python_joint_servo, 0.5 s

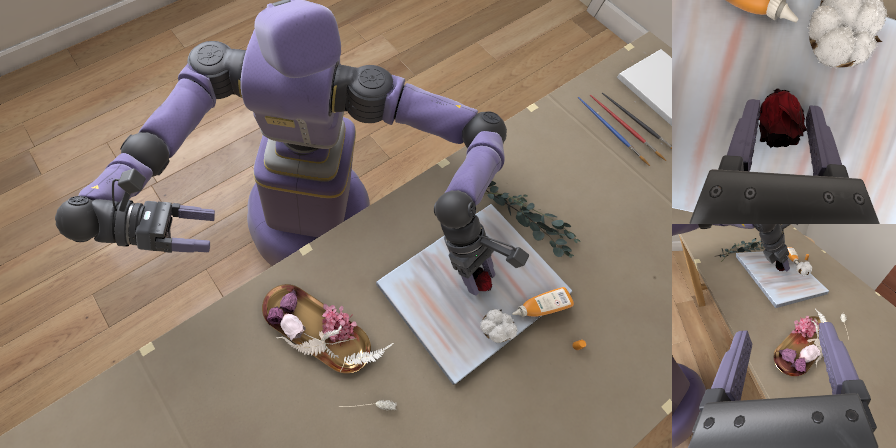R joints 104 18 -27 46 -61 99 -74, 487 -45 218, -17 97 -18, 91 22 34, 57. L joints 108 82 -77 104 -122 94 70, 420 428 43, 33 50 -80, 81 -59 -3, 39. Torso joints 98. Camera 767 192 906, -43 -5 -90, -17 98 2
right.servo_j([1.811, 0.315, -0.467, 0.796, -1.064, 1.725, -1.298])
right.gripper.move(0.057)
left.servo_j([1.892, 1.430, -1.350, 1.810, -2.134, 1.649, 1.217])
left.gripper.move(0.039)
torso.move(0.098)

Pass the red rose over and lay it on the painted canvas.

right.servo_j([1.818, 0.309, -0.469, 0.776, -1.066, 1.730, -1.309])
left.servo_j([1.890, 1.428, -1.352, 1.805, -2.134, 1.646, 1.217])
left.gripper.move(0.054)
